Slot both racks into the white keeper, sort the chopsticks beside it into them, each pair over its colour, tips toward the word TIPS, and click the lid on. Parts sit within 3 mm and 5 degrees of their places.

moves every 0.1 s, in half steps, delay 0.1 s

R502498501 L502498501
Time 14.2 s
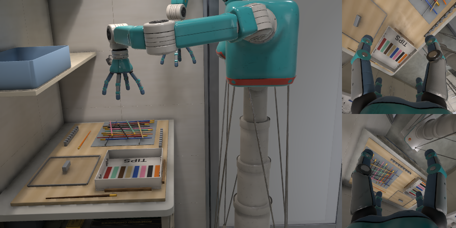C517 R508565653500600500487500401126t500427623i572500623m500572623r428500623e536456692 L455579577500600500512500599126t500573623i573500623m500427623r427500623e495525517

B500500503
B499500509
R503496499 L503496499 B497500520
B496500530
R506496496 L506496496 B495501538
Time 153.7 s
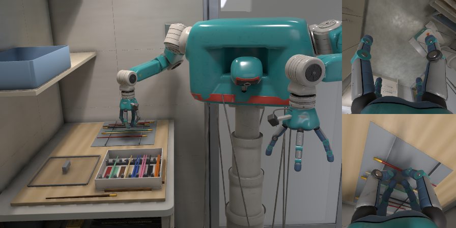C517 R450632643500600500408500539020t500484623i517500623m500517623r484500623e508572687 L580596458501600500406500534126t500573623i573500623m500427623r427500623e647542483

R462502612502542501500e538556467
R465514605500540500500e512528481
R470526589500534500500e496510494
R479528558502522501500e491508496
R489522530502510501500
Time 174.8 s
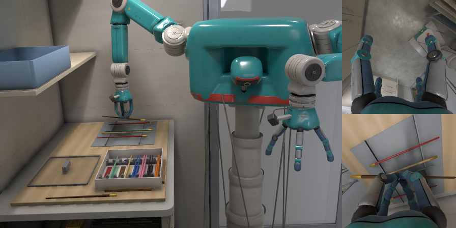C517 R444624644500600500465500594003t500493623i509500622m500510623r490500623e454499655 L580596458501600500406500534126t500573623i573500623m500427623r427500623e647542483

R504498430500524500500
R505496419500528500500
R505496417500530500500
R506498415500530500500
R506498415500530500500
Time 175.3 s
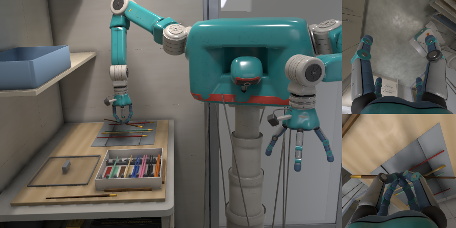C517 R445624625500600500487500599003t500493623i509500622m500510623r490500623e453505657 L580596458501600500406500534126t500573623i573500623m500427623r427500623e647542483

R507496418500530500500
R507496418500530500500
R506498415500530500500
R506498415500532500500
R505498417501532498500
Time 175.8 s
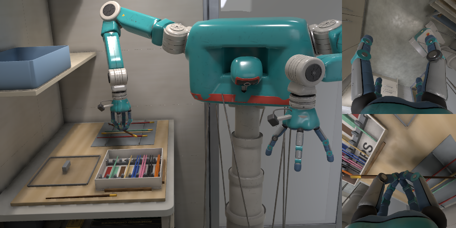C517 R447624599499600500518500598003t500493623i509500622m500510623r490500623e440513644 L580596458501600500406500534126t500573623i573500623m500427623r427500623e648542483

R507498418501530498500
R507498418500530500500
R505498417500530500500
R505496417500530500500
R505496417500530500500
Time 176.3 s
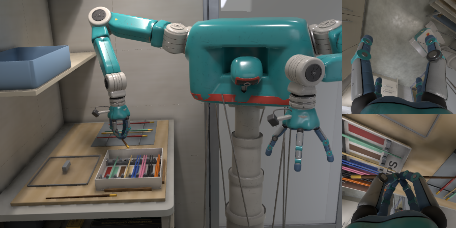C517 R448624576500600500545500589003t500493623i509500622m500510623r490500623e431518624 L580596458501600500406500534126t500573623i573500623m500427623r427500623e648542483

R505500417500532500500
R505502417500530500500e492512418
R506516422500528500500
R505534428502526501500
R505538448500520500500
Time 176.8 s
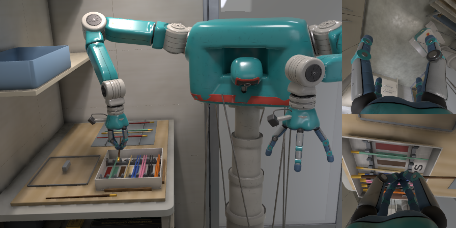C517 R450628554500600501568499574003t500493623i509500622m500510623r490500623e429524601 L580596458501600500406500534126t500573623i573500623m500427623r427500623e648542483

R504530471500510500500
R502516490499504502500
hold
hold
hold
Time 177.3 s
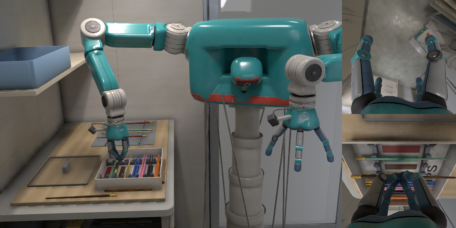C517 R450632550500600501571500570003t500493623i509500622m500510623r490500623e429527596 L580596458501600500406500534126t500573623i573500623m500427623r427500623e648542483

Re497512512
Re494526524
R499498502e493530525
Re494532528
Re494534528
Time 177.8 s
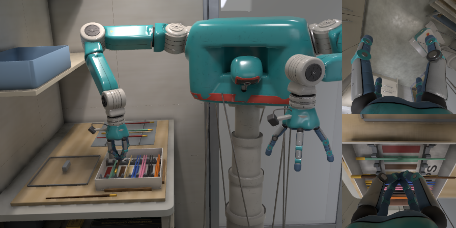C517 R450632550500600501571500570003t500493623i509500622m500510623r490500623e428533601 L580596458500600500406500534126t500573623i573500623m500427623r427500623e647542483

R502498501e497536527 Le500504500
Re500534526 Le500498500
Re500538526
R500498500498500499500e501538527
Re503538523
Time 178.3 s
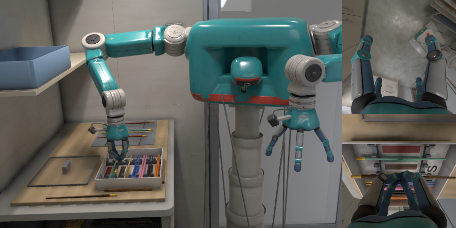C517 R450633550500600501571500570003t500493623i509500622m500510623r490500623e428541607 L580596458501600500406500534126t500573623i573500623m500427623r427500623e647542483

Re504542526
Ri488500493r513500492e506546527
Re508544523
R501496498e510548522
Re515556522
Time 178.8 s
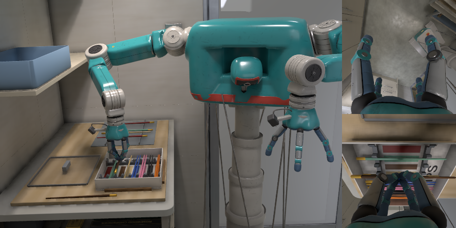C517 R450632550500600500571499570003t500493623i509500622m500510623r490500623e430555615 L580596458501600500406500534126t500573623i573500623m500427623r427500623e647542483

Re516558522
Re520560520
Re525564517
R500496500499500502500e530568515
Re536570513
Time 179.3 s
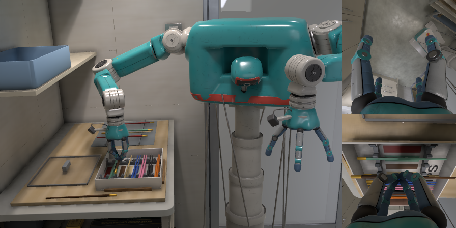C517 R450632550501600501572499570003t500493623i509500622m500510623r490500623e434568619 L580596458501600500406500534126t500573623i573500623m500427623r427500623e647542483

R500498500e540570509
Re544570504
R500496500e548568499
R500496500499500502500e553566494
Re557562490
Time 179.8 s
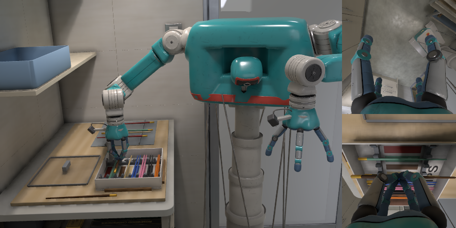C517 R450632550500600501572499570003t500493623i509500622m500510623r490500623e448590621 L580596458501600500406500534126t500573623i573500623m500427623r427500623e647542483

R500498500e557558485
Re540538487
hold
hold
hold
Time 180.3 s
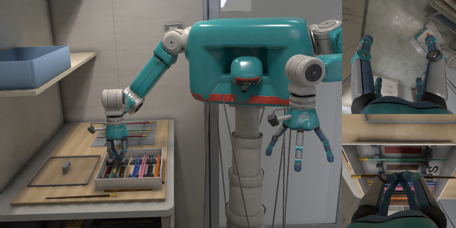C517 R450633550500600501571499570003t500493623i509500622m500510623r490500623e457599619 L580596458501600500406500534126t500573623i573500623m500427623r427500623e647542483

R499502502
R501508503498500499500e493494512
R500520504e487486516
R501528503e485484515
R502532501e484484513
R502532501e484484511
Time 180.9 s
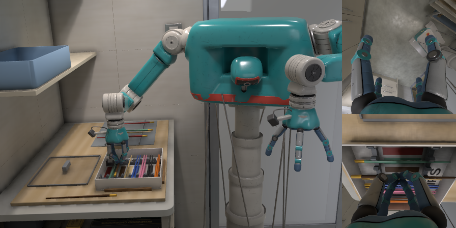C517 R450638550500600500571500570003t500493623i509500622m500510623r490500623e453595622 L580596458501600500406500534126t500573623i573500623m500427623r427500623e647542483

R502524501e486486507
R499512502i489500493e489490504
R499504502t500505497i493500496m500491495r509500495e495496502
Rt500498499i500500499m500499498r501500498
Rt500493500i505500501m500504500r496500500
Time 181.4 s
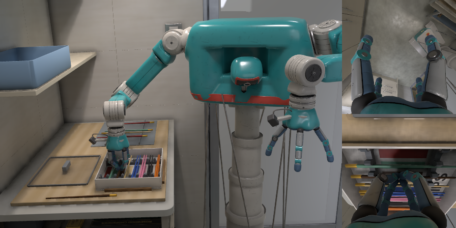C517 R450643550500600500572500570003t500493623i509500622m500510623r490500623e451593622 L580596458501600500406500534126t500573623i573500623m500427623r427500623e647542483

Rt500493501i506500501m500505501r495500501
Rt500493501r495500501
Rt500497501
Rt500499500i501500500m500501500r499500500
Rt500501500
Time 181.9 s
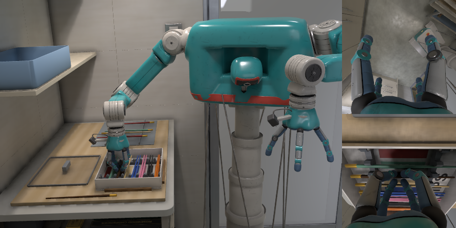C517 R450643550500600500571500570016t500485623i515500623m500514623r486500623e451593622 L580596458501600500406500534126t500573623i573500623m500427623r427500623e647542483

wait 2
R513482501t500491500i508500500m500509500r491500500
R528466501t500488500i511500500m500512500r489500500
R559454504t500490500e478478495
R595448506m500506500r494500500e461460483
R618464510e471472470
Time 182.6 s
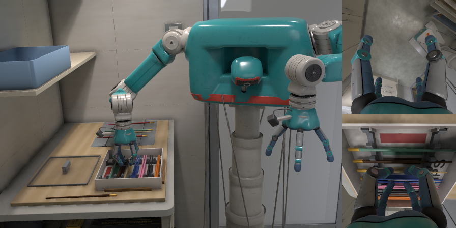C517 R462634550499600500571501570037t500475623i524500623m500525623r476500623e447589621 L580596458501600500406500534126t500573623i573500623m500427623r427500623e647542483

R622488509e493496460
R610508508e504506456
R589520506e515518465
R553526503e518522484
R523524501
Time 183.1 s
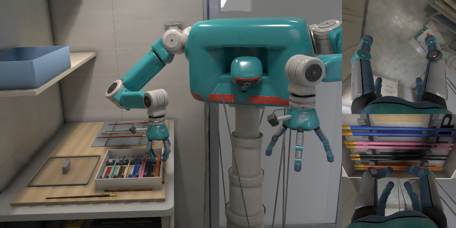C517 R488637552499600500571501570038t500474623i525500623m500525623r475500623e448591612 L580596458501600500406500534126t500573623i573500623m500427623r427500623e647542483

R506514502
hold
hold
hold
R498504499503502499500
R496508500504504500500
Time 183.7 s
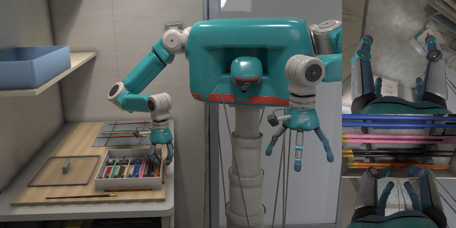C517 R488639552499600500571501570038t500474623i525500623m500525623r475500623e449592612 L580596458501600500406500534126t500573623i573500623m500427623r427500623e647542483

R497508501
R500506500502502501500
R500506500
R500504500
hold
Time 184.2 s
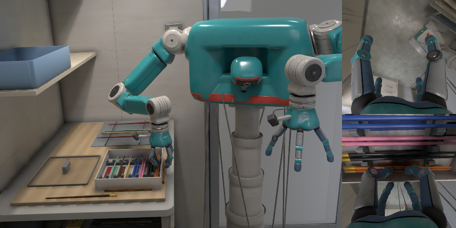C517 R488642552499600502573499568038t500475623i525500623m500525623r475500623e450593611 L580596458501600500406500534126t500573623i573500623m500427623r427500623e647542483

R501500503
hold
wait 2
R504500502501500498500t500499500
hold
hold
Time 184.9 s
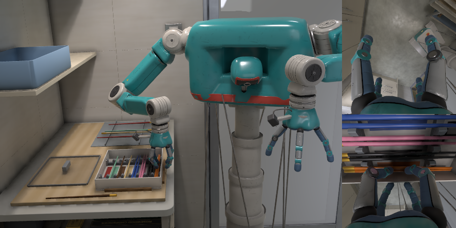C517 R488642552500600502573499568038t500475623i526500623m500525623r475500623e450593611 L580596458501600500406500534126t500573623i573500623m500427623r427500623e647542483

hold
R504496502
Rt500499501
R502496501
R499494502
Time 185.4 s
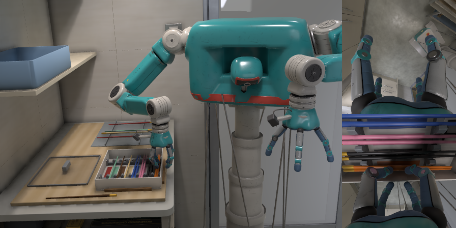C517 R488642552500600502573498568038t500474623i526500623m500525623r475500623e450593611 L580596458501600500406500534126t500573623i573500623m500427623r427500623e647542483

R502494501t500501500
R506498501
hold
hold
R499500502
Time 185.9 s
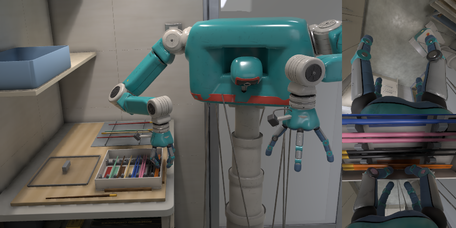C517 R489641552500600502573498568038t500474623i526500623m500525623r475500623e450593611 L580596458501600500406500534126t500573623i573500623m500427623r427500623e647542483

R499502502
hold
Rt500499500
hold
R501500503
hold
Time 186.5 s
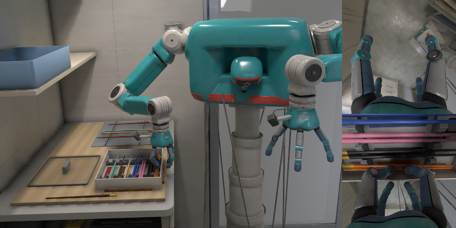C517 R489642551500600502573499568037t500475623i526500623m500525623r475500623e450593611 L580596458501600500406500534126t500573623i573500623m500427623r427500623e647542483

R499500502t500498500
R497500501
R495500502
R495500502t500498501
R497500503
R497498501t500500501
